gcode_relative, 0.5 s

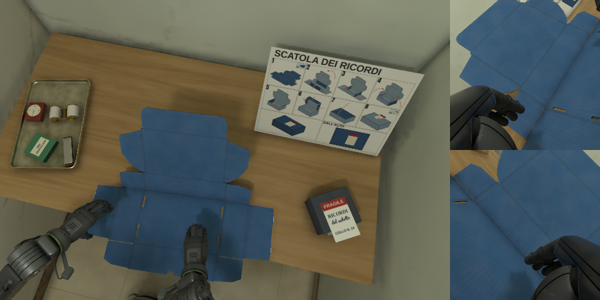R 502 -113 853, 16 6 -99, 93 33 17, 81, tips 13 -11 103, 18 88 105, 4 90 105, -10 90 102, -23 87 86. L 492 161 872, 23 -9 -97, -91 34 -24, 81, tips 13 10 103, 18 -90 104, 3 -90 105, -11 -90 102, -23 -87 86. Base. Camera 495 -219 1769, 32 10 -94, 27 -96 -1

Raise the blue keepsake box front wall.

T1 G91 G1 X38.4 Y15.7 Z-17.5 A-1.0 B2.8 C0.0 S61.8
T1 M100 (thumb) 0.1 13.3 0.9
T1 M100 (index) -0.1 -15.1 0.9
T1 M100 (middle) 0.0 -14.9 0.0
T1 M100 (ring) 0.0 -15.6 0.0
T1 M100 (little) 0.3 -13.6 6.0
T2 G91 G1 X-23.9 Y-41.4 Z-9.9 A-2.2 B-5.5 C-0.7 S55.2
T2 M100 (thumb) 0.0 -18.3 1.5
T2 M100 (index) 0.0 16.9 1.6
T2 M100 (middle) 0.1 14.5 0.1
T2 M100 (ring) -0.6 13.5 0.1
T2 M100 (little) 0.2 12.9 6.3
